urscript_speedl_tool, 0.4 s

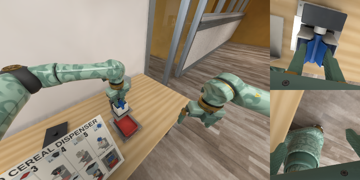R 267 385 213, 0 100 0, 99 0 -15, 110. L -87 392 341, -1 100 0, 74 0 67, 32. Base. Camera 608, 0 66 75, 100 0 0

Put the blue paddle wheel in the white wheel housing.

speedl(in_tool([0.000, 0.000, 0.000, 0.00, 0.00, 0.00]), a=5) # right
rq_move(0) # right
speedl(in_tool([0.000, -0.001, 0.008, 0.00, 0.00, 0.00]), a=5) # left
rq_move(205) # left
set_base([0.000, 0.000, 0.000])
